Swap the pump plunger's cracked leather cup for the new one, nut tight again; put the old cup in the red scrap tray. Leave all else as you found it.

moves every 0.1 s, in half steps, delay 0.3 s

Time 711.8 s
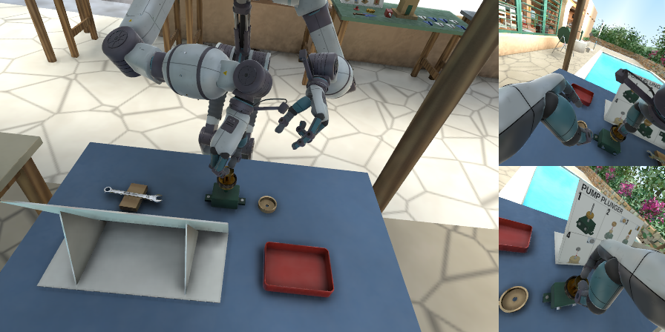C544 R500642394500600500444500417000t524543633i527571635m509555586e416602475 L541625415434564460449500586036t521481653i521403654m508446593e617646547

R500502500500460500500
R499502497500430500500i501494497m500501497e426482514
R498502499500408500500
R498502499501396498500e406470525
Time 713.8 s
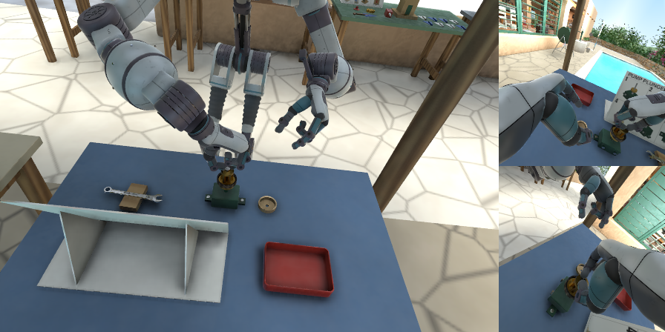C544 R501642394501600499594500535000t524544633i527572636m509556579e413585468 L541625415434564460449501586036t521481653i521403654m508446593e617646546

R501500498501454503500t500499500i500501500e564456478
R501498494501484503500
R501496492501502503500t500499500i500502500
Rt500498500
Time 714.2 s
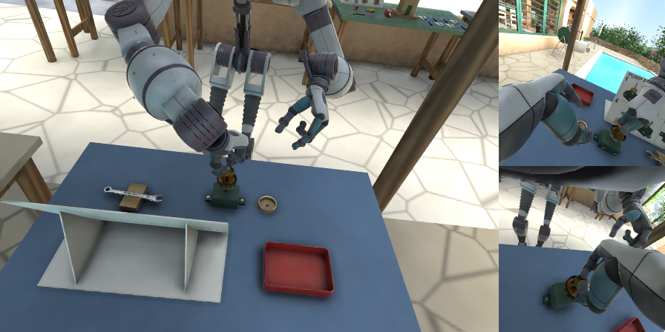C544 R501642395501600500557499582000t524543634i527572636m509556579e431575462 L541626415434564461449500586036t521481653i521403654m508446593e617646547

Rt500495500i499504500
Rt500496500i499506500m500499506
Rm500500507
Ri500502500m500500507
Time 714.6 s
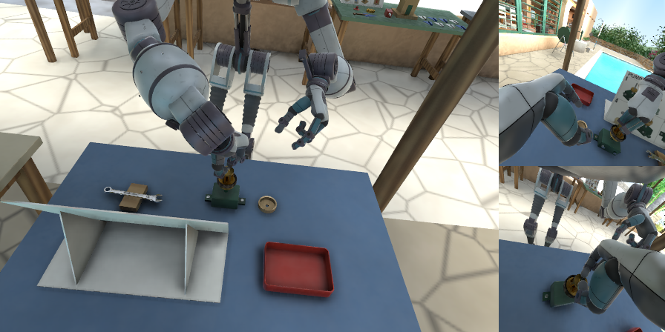C544 R501641393500600500556500583003t524541633i527574636m509556579e433574461 L541625415434564460449500586036t521481653i521403654m508446593e617646547

Rm500500507
R502506501i500499500m500499506
R502510501m500499505
R500512500m500500503
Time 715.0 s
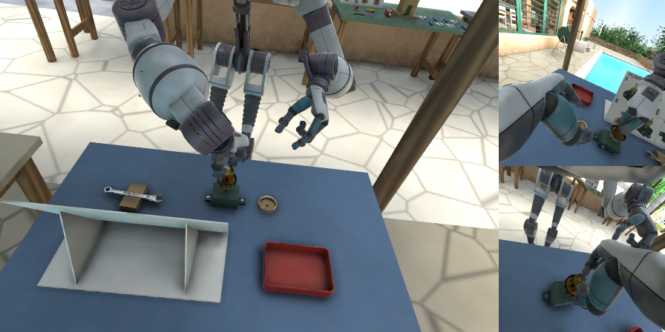C544 R501641393500600500556500583008t524538633i526579636m509555586e433574461 L541625415434564460449500586036t521481653i521403654m508446593e617646547

R500500500
hold
hold
hold
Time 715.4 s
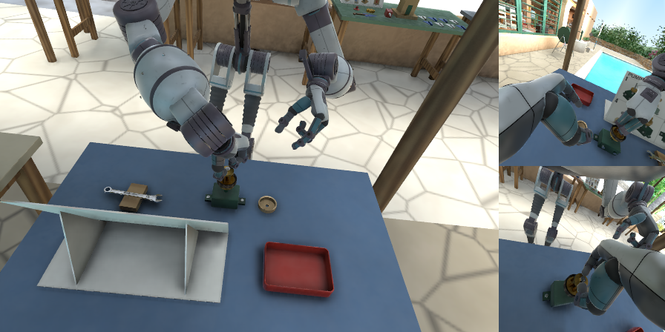C544 R501643394500600500556500583007t524538633i526578635m509554593e434575461 L541625415434564460449500586036t521481653i521403654m508446593e617646547

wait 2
R498500499500502500500
R497498501498512499500
R497496503498526499500
R495496502498548499500
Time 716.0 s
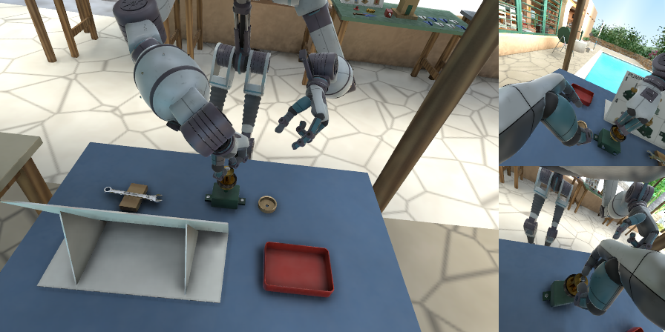C544 R501642394500600500557500582008t524538633i526578636m509554593e433575461 L541625415434564460449500586036t521481653i521403654m508446593e617646547

R496496500500570500500e405518524
R496496500501588498500
R497496501499598497500e377516542
R499496502497596497500e386498542
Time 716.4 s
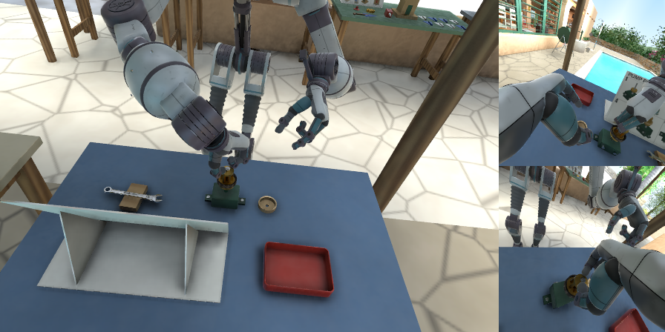C544 R501642394498600500579502561008t524538633i526578636m509554593e420577464 L541625415434564461449500586036t521481653i521403654m508446593e617646547

R502496501498588495500e404480535
R502498501498582495500
R500500500497576497500
R500498500497568497500
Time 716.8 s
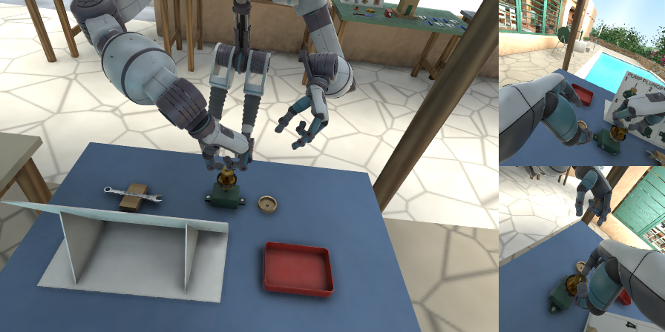C544 R500641394498600500600502498008t524538633i526578636m509554593e398576471 L541625415434564460449501586036t521481653i521403654m508446593e617646547

R499498502497564497500e467488516
R501500503499566497500e479528519
R501502503498570499500e492570523
R502506501498572499500e506582520
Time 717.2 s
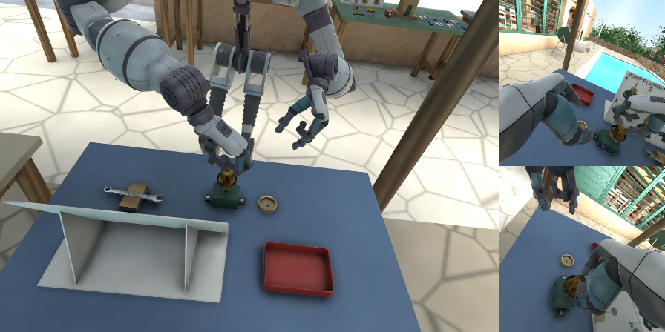C544 R500641394499600501583501445008t524538633i526578636m509554593e389572475 L541625415434564460449500586036t521481653i521403654m508446593e617646547

R501500498497578501500
R501498498497584501500
R502500501497590501500
R502504501498600504500
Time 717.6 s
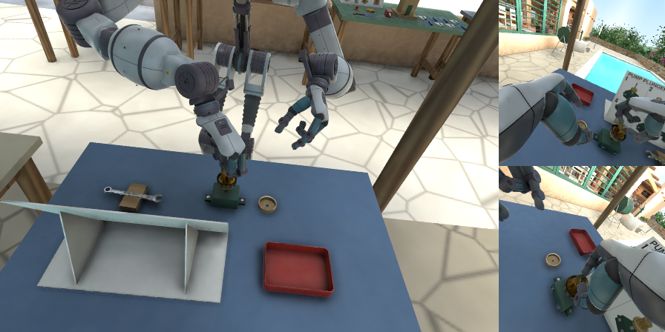C544 R500642394500600502550501413008t524538633i526578636m509554593e389585479 L541625415434564460449500586036t521481653i521403654m508446593e617646547

R504502500498608504500t500501500i500498500e591530472
R504500500498600504500t500505500i501495500
R503500499498586504500i501494500
R500502500500554504500i501494500
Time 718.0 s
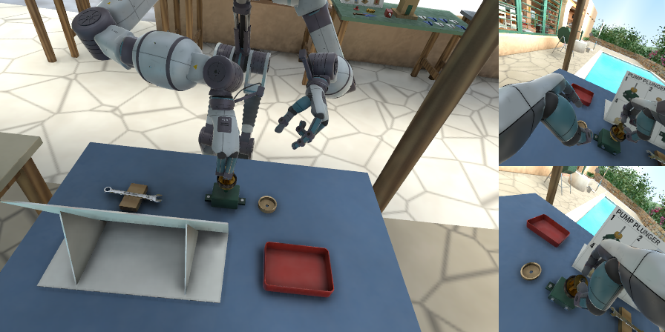C544 R500642394502600501482502402007t524538633i526578636m509554593e402593476 L541625415434564460449501586036t521481653i521403654m508446593e617646547

Rt500499500
R498498499500504504500t500501499i500498499m500500499
Rt500503498i500497498m500500497
R502500501499496502500t501508497i501494497m500499496
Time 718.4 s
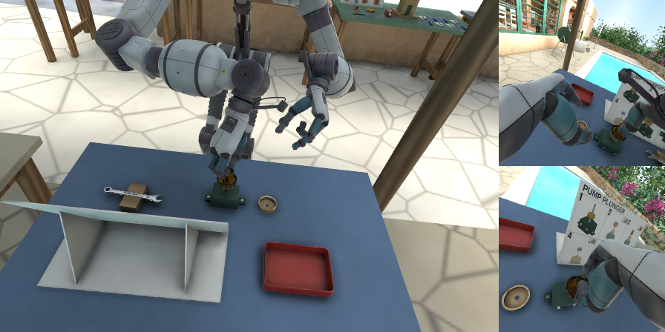C544 R501642394501600501444501417000t524543634i527571636m509554593e414597473 L541625415434564460449500586036t521481653i521403654m508446593e617646547

R500502500499472502500i501494497m500500496e471486502
R500500500500442500500m500500496
R498500499500416500500i501493497m500500496e417472521
R498500499501400498500m500500496
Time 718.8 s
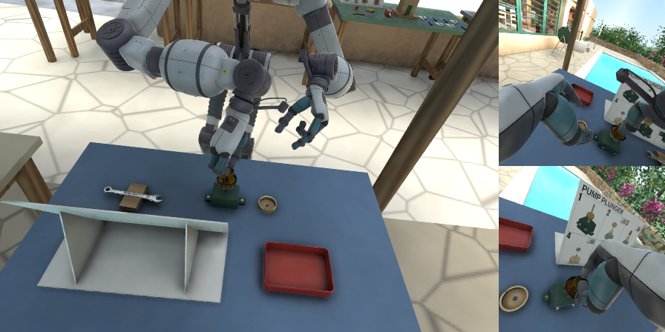C544 R501642394499600500456500410000t524543633i527571635m509554588e412595473 L541625415434564460449500586036t521481653i521403654m508446593e617646547

R498500499501398498500m500500496e415468524
R498500499501402498500t501506497i501494497m500500496
R499500497502408496500m500500496e446454509
R499500497502418496500i501495497m500500497
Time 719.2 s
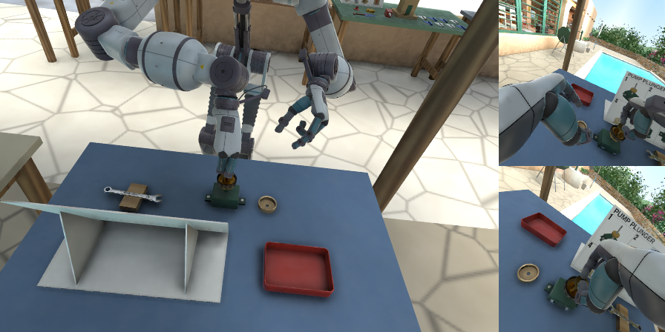C544 R501642394498600500523501403000t524543634i527571636m509554583e396589477 L541625415434564460449500586036t521481653i521403654m508446593e617646547

R499500497500426496500m500501497e480466500
R498500499502428496500
R498500499501430498500m500501499
R499500497501432498500
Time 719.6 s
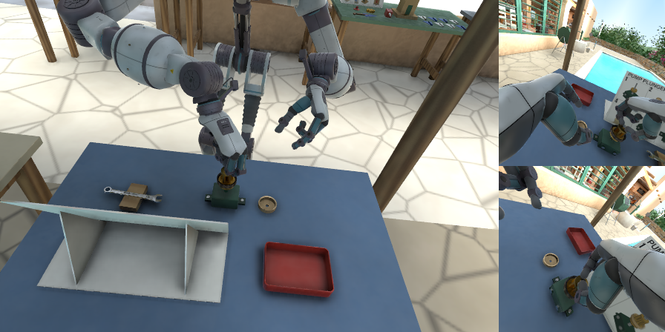C544 R501642394498600500568501427000t525543633i527571635m509555580e388581478 L541625415434564460449500586036t521481653i521403654m508446593e617646547

R499500497501430498500i501494497
R499500497503426499500
R499502497503424499500t499506497e558500473
R499502497502416501500i501493497
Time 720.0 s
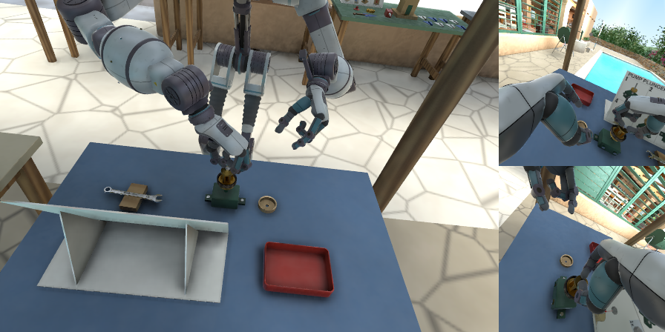C544 R501642394499600499595500469000t525543633i527571635m509555579e392581476 L541625415434564460449501586036t522481653i521403654m508446593e617646547

R499502497502408501500e595486458
R499502497502400501500
R499502497501396503500
R499502497501404503500t500503499i501496498e627468464
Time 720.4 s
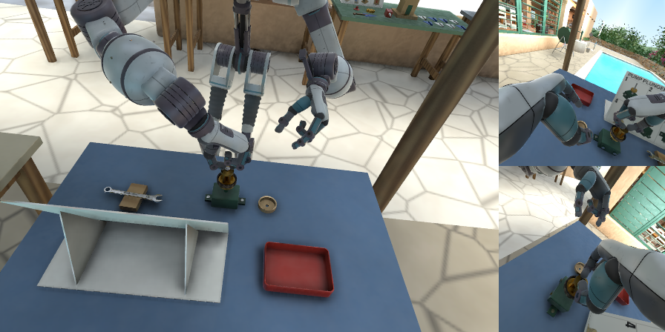C544 R501642394501600499593500536000t525543633i527572636m509556579e406581469 L541625415434564460449501586036t521481653i521403654m508446593e617646547

R499502497503426503500t500501500i500499500e603460473
R499500497501456503500t500499500i500501500
R499500497501488503500
R497500497501522503500t500498500i500501500
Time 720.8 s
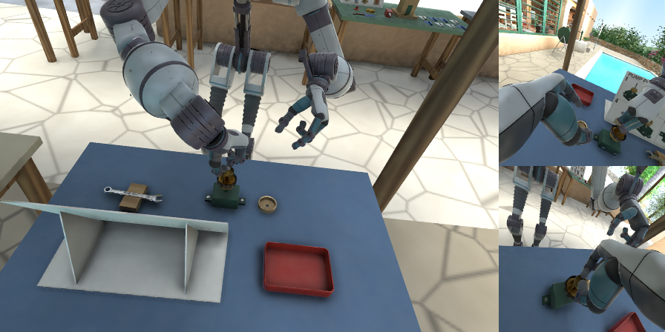C544 R501642394501600499556500583000t525544633i527572636m509556579e429575462 L541625415434564460449500586036t521481653i521403654m508446593e617646547

R496500498501558503500t500498500i500501500e428512515
R496500498500586500500t500495500i499505500
R496498500498602499500t500496500i499506499m500499506e368520538
R497498501499604497500m500498509
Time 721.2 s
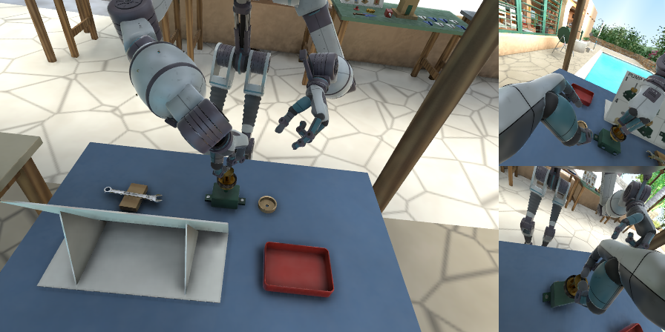C544 R501642394499600500574501567003t524542633i527574636m509556579e425575463 L541625415434564461449500586036t521481653i521403654m508446593e617646547

R499496502498596495500i500501500m500499511e388502543
R501498503498588495500
R502496501498582495500m500501505
R502498501498574495500e442474523
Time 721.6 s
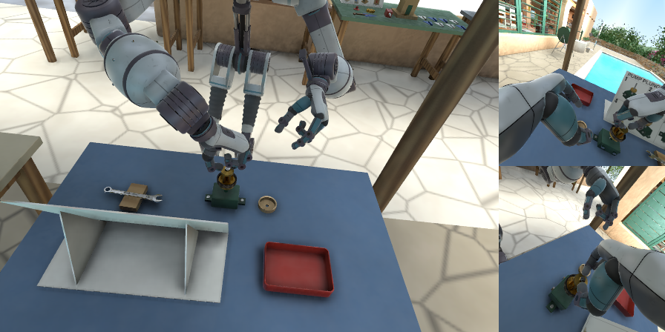C544 R500642394498600500599502511008t524538633i526579635m509554587e402577470 L541625415434564461449500586036t521481653i521403654m508446593e617646547

R501500503497568497500m500500502e455480518
R499498502499566497500e467512521
R500504504499568497500e483558525
R499502502498570499500e499584528
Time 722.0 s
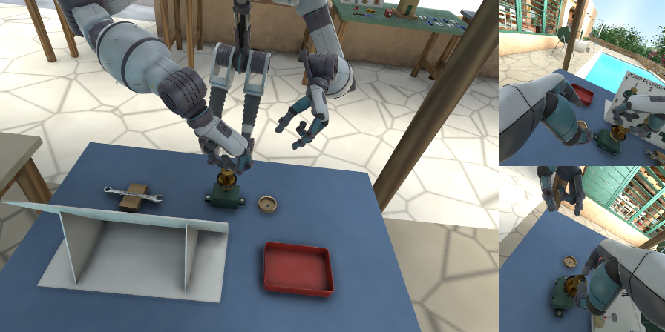C544 R500641394499600500591501458008t524538633i526578636m509554592e390572475 L541625415434564460449501586036t522481653i521403654m508446593e617646547

R502502501497574501500e515596526
R500502500497580501500
R502502501497588501500
R503498499497596501500
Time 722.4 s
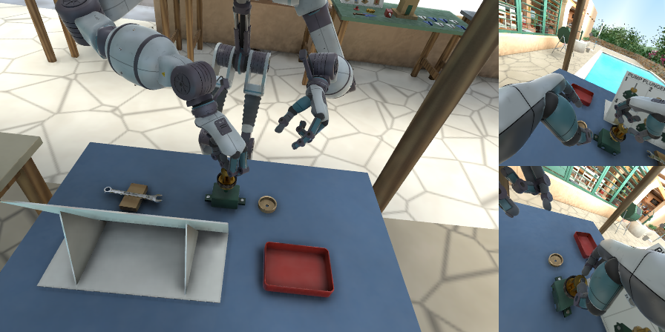C544 R500641394500600501559501419008t524538633i526578636m509554593e389587480 L541625415434564460449500586036t522481653i521403654m508446593e617646547

R504504502499606502500
R502502501498608504500t500503500i501496500e596532474
R502502501500602504500t500505500i501495500
R503500499500578504500i501495500
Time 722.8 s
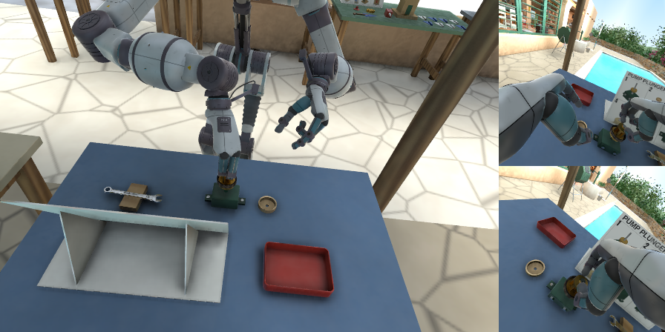C544 R500642394502600501495501400008t524538633i526578636m509554593e400597478 L541625415434564460449501586036t521481653i521403654m508446593e617646547

R502502501500540504500t500503500i500495500
Rt500503500
Rt500500499i500498499
Rt500502498i501498498m500500497
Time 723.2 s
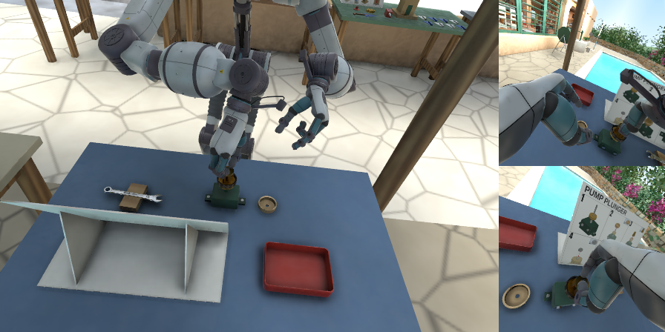C544 R501642394501600501444501417000t525542633i527572636m509554593e415601475 L541625415434564460449500586036t521481653i521403654m508446593e617646547

Rt500504497i501495497m500499496
R500500500499494502500t500505497
R500500500499470502500t501507498i501494498m500500496e466486503
R500500500500440500500m500500496
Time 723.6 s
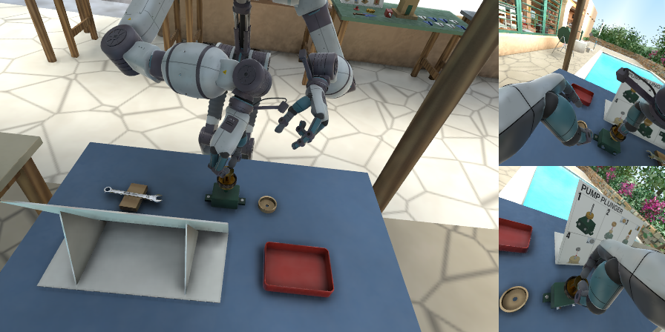C544 R500642394500600501444501417000t524542633i527571635m509554590e416601475 L541625415434564460449500586036t521481653i521403654m508446593e617646547

R498500499501414498500m500500496e413474519
R498502499501398498500t501507497i501493497m500500496
R498502499501396498500i501494497m500500496e415468524
R498502499501402498500t500506497m500500496
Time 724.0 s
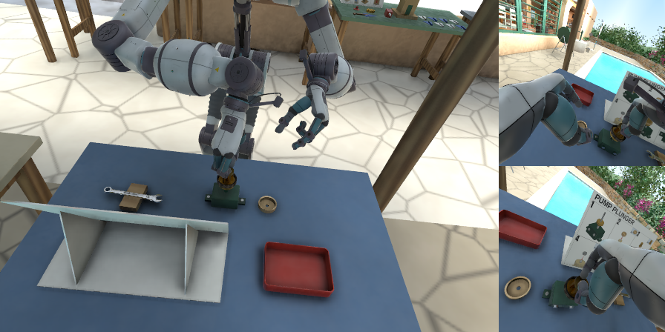C544 R501642394499600500479500402000t524543633i528570636m509554586e405597477 L541625415434564460449500586036t521481653i521403654m508446593e617646547

R498500499502410496500m500501497e447454507
R498500499502418496500m500501498
R499500497502424496500m500501498
R499500497502426496500m500501498e496478494
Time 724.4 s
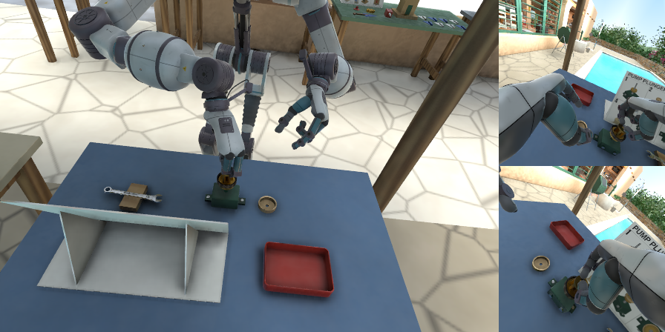C544 R501642394498600500547501412000t524543633i528571636m509554581e391589479 L541625415434564460449500586036t521481653i521403654m508446593e617646547

R496500498502426496500i500495498
R497500497501426498500
R497502497503424499500t500505498
R499502497503422499500
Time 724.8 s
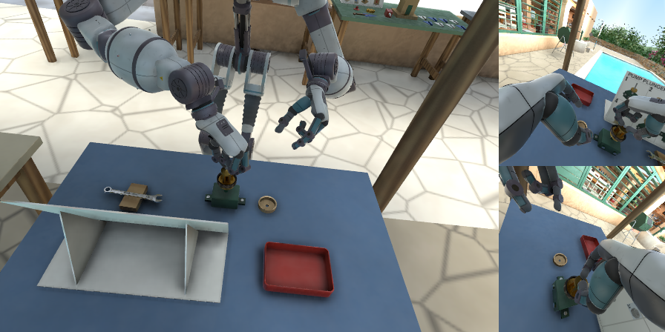C544 R501642394499600499589501455000t525543633i527571636m509555578e390584478 L541625415434564460449501586036t521481653i521403654m508446593e617646547

R499502497503418499500
R498502499502410501500
R498502499502404501500e602478455
R499504497502398501500t500504498
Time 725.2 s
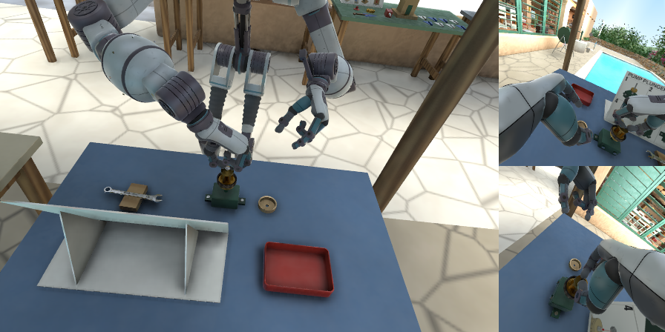C544 R501641394500600499600500503000t525543633i527571636m509555578e400586473 L541625415434564460449501586036t521481653i521403654m508446593e617646547

R499504497501396503500t500503499i501495498e629450454
R501502498501414503500t500501499i500498499
R499502497501440503500t500499500i500500501e579452473
R499502497503474503500i500501500
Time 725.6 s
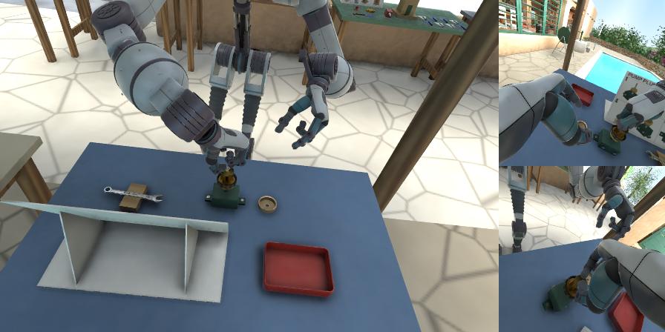C544 R501641394501600499567500574000t525543633i527571636m509555578e422580465 L541625415434564460449501586036t522481653i521403654m508446593e617646547

R497498497500504504500t500499500
R496500498501540503500t500498500i500501499
R496500498500574500500t500497500i499503500
R496500498500596500500t500495500i499507499m500499504
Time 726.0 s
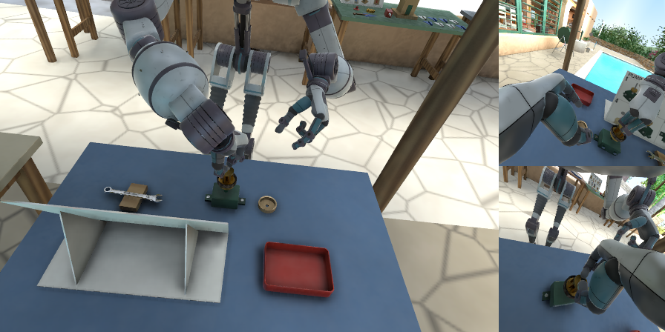C544 R501641394500600499556500583001t525542633i527573636m509555578e431574461 L541625415434564460449500586036t521481653i521403654m508446593e617646547

R496500500499604497500t500497500m500498508e370526544
R499496502500600496500i500503499m500498509
R500498504498592495500i500499500m500500509
R503498503498586495500m500501507e415492535
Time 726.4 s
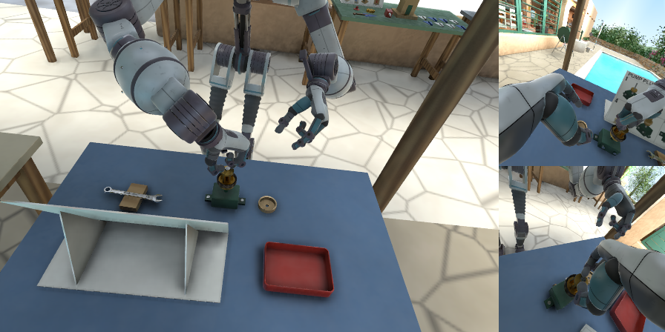C544 R500641394498600500593502536008t525538633i526579635m509554582e410579467 L541625415434564461449500586036t521481653i521403654m508446593e617646547

R502498501498578495500
R500498500498572495500
R501500503499570497500e463506521
R501500503499570497500e478546525
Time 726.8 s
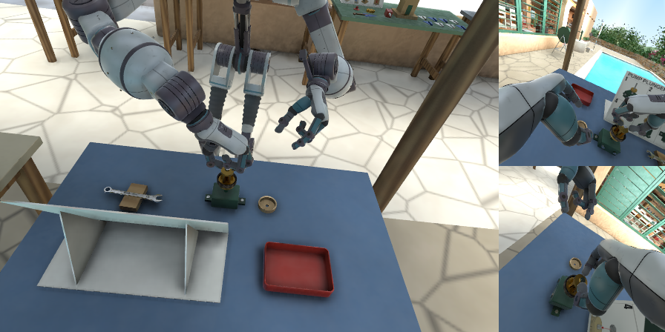C544 R500641394498600500597502475008t524538633i526578635m509554592e393577474 L541625415434564460449501586036t522481653i521403654m508446593e617646547

R503502503498572499500e496580529
R500502500498574499500m500500501e509574524
R502500501497580501500
R502502501497586501500
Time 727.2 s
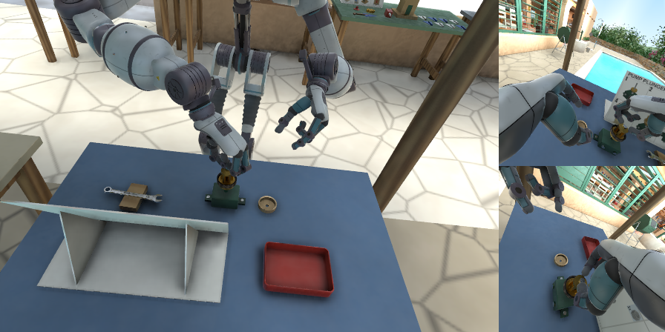C544 R500641394500600501573501431008t525538633i526578635m509554592e388584479 L541625415434564461449500586036t521481653i521403654m508446593e617646547

R504502502497594501500
R502504501499604502500e571534478
R504500500499608502500t499502500i500497500
R503502499498604504500t500504500i501495500
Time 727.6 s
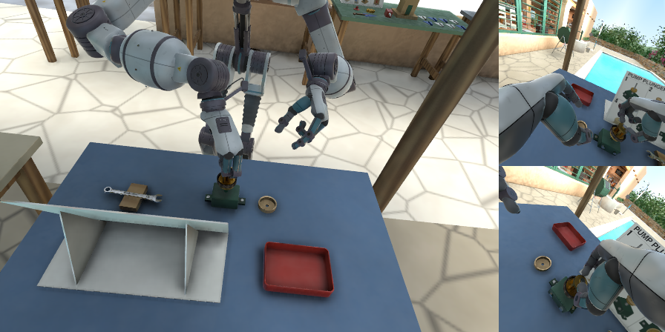C544 R500641394501600501511501401007t525538633i526578635m509554593e394594480 L541625415434564460449500586036t521481653i521403654m508446593e617646547

R503500499499588506500t500504500i501495500e594518475
R502500501499552506500t500504500i501495500
Rt500499500
Rt500500499i500498499m500500499
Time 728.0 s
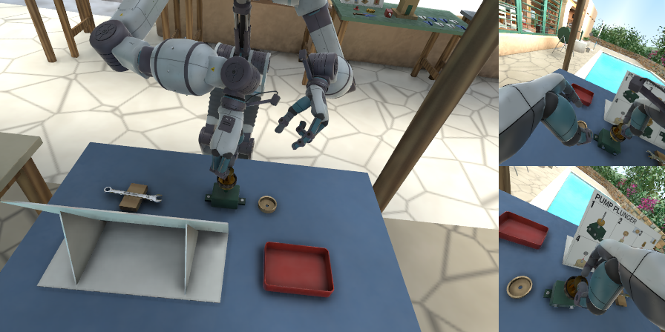C544 R500642394502600501451501413002t524541633i527574636m509554593e412600475 L541625415434564460449500586036t521481653i521403654m508446593e617646547

Rt500503498i500497498m500500496
R500500500500492500500t501507498i501494497m500499496
R501500498500464500500m500500496
R501500498500434500500i501494497m500500496e431482513
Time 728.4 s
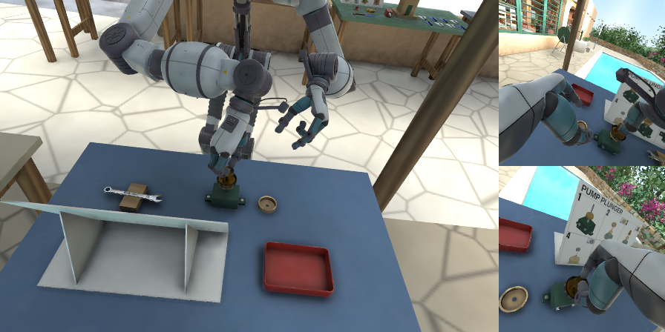C544 R500641394500600500445500417001t524542633i527571635m509554591e415600474 L541625415434564460449501586036t522481653i521403654m508446593e617646547

R498500499500410500500t501507497i501494497m500500496
R498500499501398498500t501508497m500500496e408470525
R498500499501398498500i501493497m500500496
R498500499502402496500e433462519
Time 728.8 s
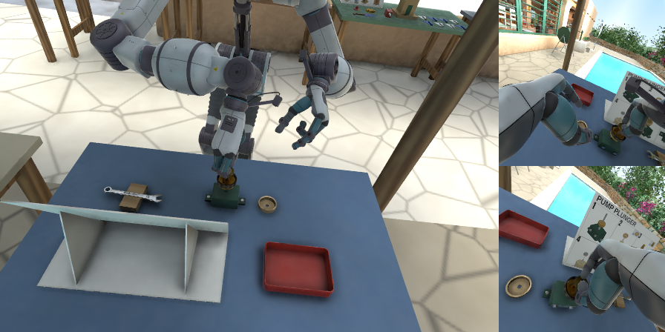C544 R501642394499600500482500402000t524542633i527570635m509554586e404596476 L541625415434564460449500586036t521481653i521403654m508446593e617646547

R498500499502410496500i501494497m500500496e449452506
R498500499502420496500
R496500498502424496500t501506497i501494497m500501497
R496500498502426496500
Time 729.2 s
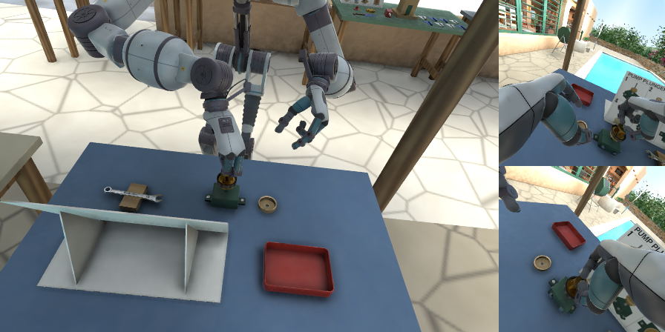C544 R501642394498600500550501414000t524542634i527570635m509554582e391588479 L541625415434564460449501586036t522481653i521403654m508446593e617646547

R497500497501426498500
R499500497501426498500i501494497m500501499
R496500498501424498500
R496500498503422499500e555500474
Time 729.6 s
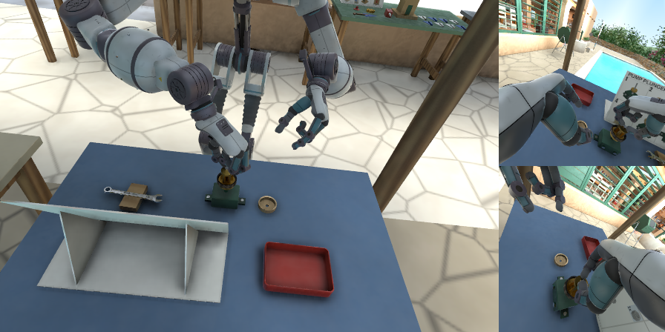C544 R501641394499600499591501458000t525543634i527571635m509555579e390584478 L541625415434564460449501586036t521481653i521403654m508446593e617646547

R498502499502418501500
R499502497502410501500
R498502499502402501500
R498502499504396502500e622460451
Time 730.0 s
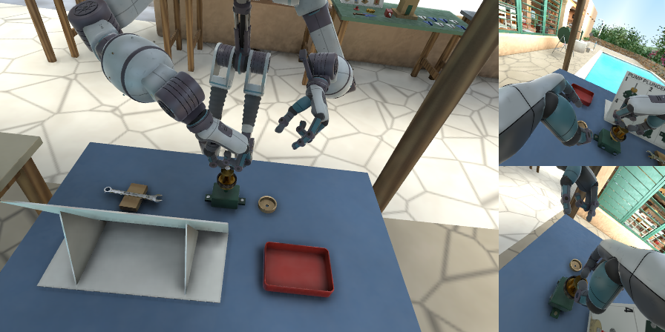C544 R501641394500600499600500506000t525543633i527571636m509556578e401585473 L541625415434564460449501586036t522481653i521403654m508446593e617646547

R499502497503398503500t500503498i501495498
R499502497501420503500t500501500i500499500e605450465
R499500497501448503500t500499500i500501500e569454478
hold
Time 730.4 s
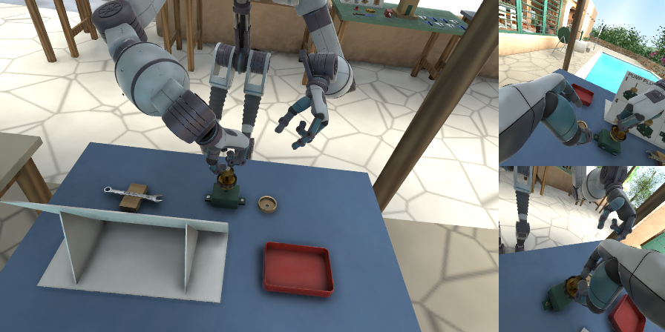C544 R501641394501600499571500570000t525543633i527572636m509556578e423579464 L541625415434564460449501586036t522481653i521403654m508446593e617646547

R497500497501508503500t500498500i500501500
R496498498499548502500t500498500i500501500
R496498498499580502500t500496500i499503500
R496500500500600500500t500496500i499505499m500499505
